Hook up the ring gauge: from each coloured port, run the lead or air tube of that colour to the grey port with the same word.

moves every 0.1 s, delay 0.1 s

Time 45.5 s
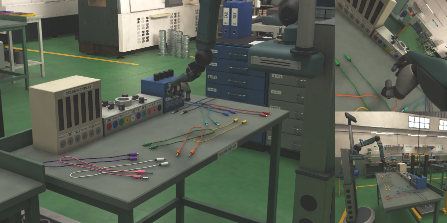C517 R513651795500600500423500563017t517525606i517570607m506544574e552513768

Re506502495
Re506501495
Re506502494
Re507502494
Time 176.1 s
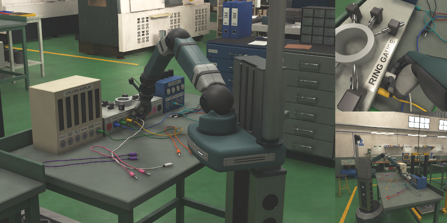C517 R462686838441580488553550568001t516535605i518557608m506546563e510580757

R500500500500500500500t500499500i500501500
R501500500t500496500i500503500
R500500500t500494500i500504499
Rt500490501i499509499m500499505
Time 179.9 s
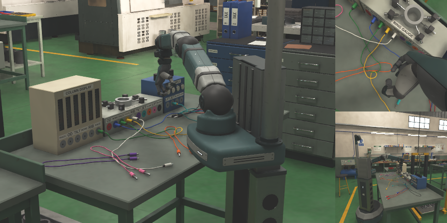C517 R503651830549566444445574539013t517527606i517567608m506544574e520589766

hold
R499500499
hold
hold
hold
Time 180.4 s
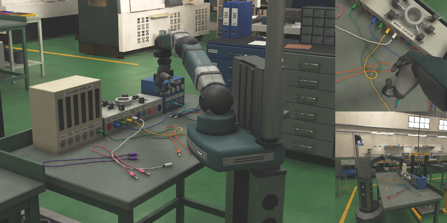C517 R503651830549566444445574539013t517527606i517567608m506544574e520589766

B499500500
B491500503
R500500500 B477500508
B461499515
B450499520
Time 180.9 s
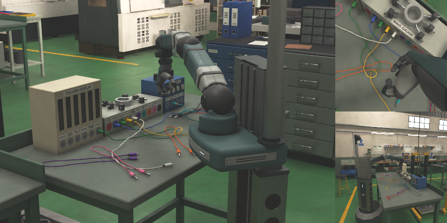C517 R505651831550566444445574539013t517527606i517567608m506544574e524589767

B446499521
B448499519
B456499517
B469499511
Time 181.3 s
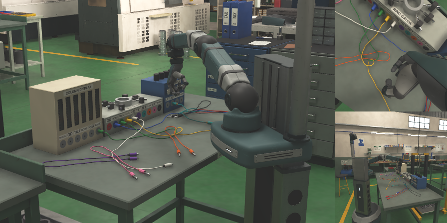C517 R519651835553566447443574535013t517527606i517567608m506544574e541589771

B486500505
B503500500
B520500498
B535499498
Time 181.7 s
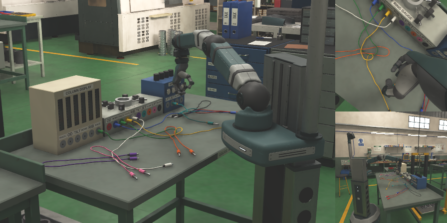C517 R524651836554566448442574534013t517527606i517567608m506544574e546589773

B547499498
B554500500
B556500501
B554500500
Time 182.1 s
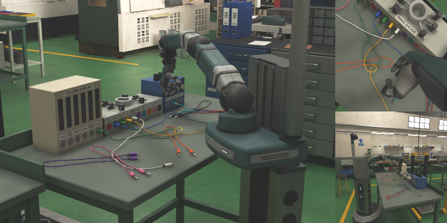C517 R506651829554566448442574534013t517527606i517567608m506544574e529589767

B546499499
B534500500
B518500501
hold
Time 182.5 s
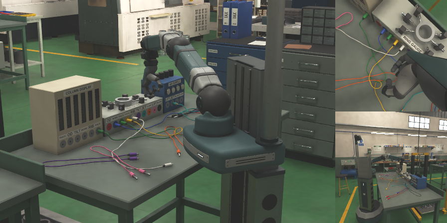C517 R487651822554566448442574534013t517527606i517567608m506544574e511589759

hold
hold
hold
hold
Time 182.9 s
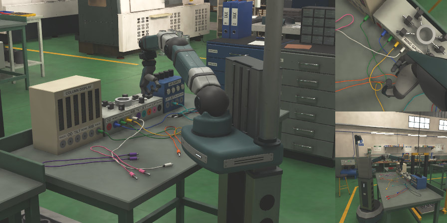C517 R487651822554566448442574534013t517527606i517567608m506544574e509589759

hold
R493498489497491501500
R484496477494481501500
R478495468492474502500
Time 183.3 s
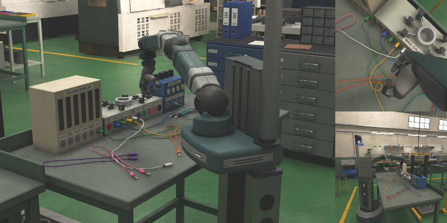C517 R486651820556566450440574530013t517527606i517567608m506544574e509588758

R478496463491469503500
R479499461489468503500
R481501460489468503500
R483504460488468504500
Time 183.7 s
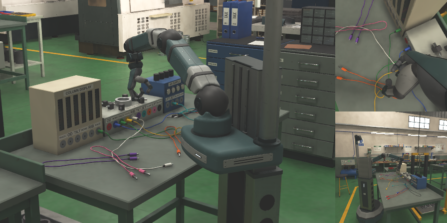C517 R477650805572563469432573492013t517527606i517567608m506544574e502580751

R485506460488468504500
R487509460487469504500
R489510461486470504500
R492510461486470504500
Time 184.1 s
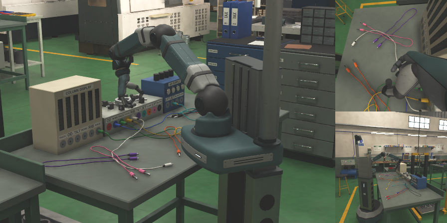C517 R469652789577564494443564448013t517527606i517567608m506544574e495574742

R494510461485470504500
R495511461484470504500
R496511462484471504500
R499513462483471504500
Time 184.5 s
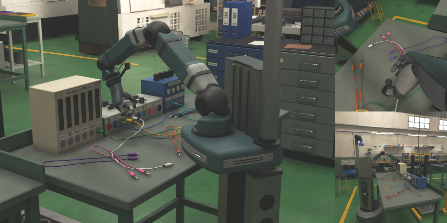C517 R465657772571570514471546416013t517527606i517567608m506544574e490570734

R501516462482471504500
R502521463482472504500
R503526465481473504500
R504532469482476503500
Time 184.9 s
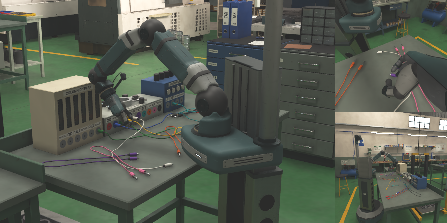C517 R464665755558578523509521403013t517527606i517567608m506544574e486568726

R504536475485481503500
R503536485491488502500
R502531494496495501500
R501518499
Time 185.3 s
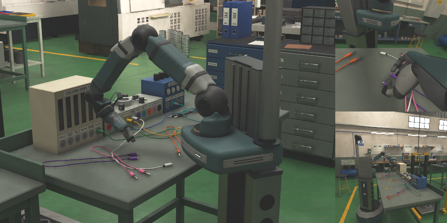C517 R465680743548585520537501407013t517527606i517567608m506544574e479574724

R501505501499499500500
hold
hold
R500500500
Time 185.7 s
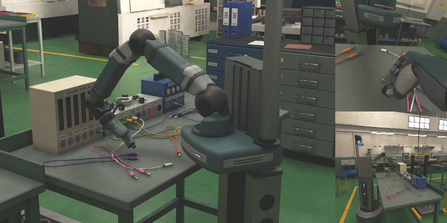C517 R465684743548586519539499408013t517527606i517567608m506544574e477577725

hold
R500505500
R500514500501500500500
R500520499
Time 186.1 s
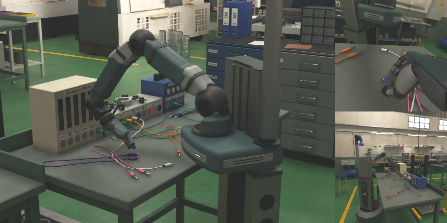C517 R465686743548586519538500408013t517527606i517567608m506544574e477577725

R500519499
R500517500
R500515501
R500511500
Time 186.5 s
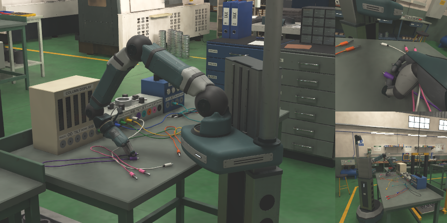C517 R465694743548585520538500408013t517527606i518567608m506544574e475582726

R500506500
hold
Ri499501501
Rt499499501
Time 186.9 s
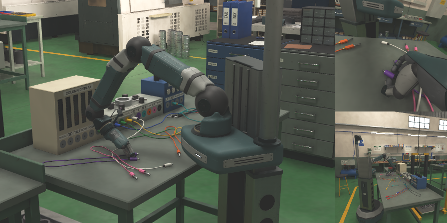C517 R465695743548586520538500408013t518527606i518567607m506544574e474584727

hold
Rt500504501i500496501
hold
hold
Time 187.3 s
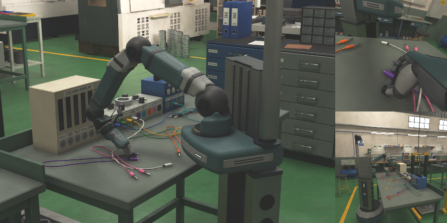C517 R465695743548586520538500408011t518528606i518566607m506544574e474584727

Rt499503500i500496501
Ri500496501
Rt498498500i500496501
Ri500496501
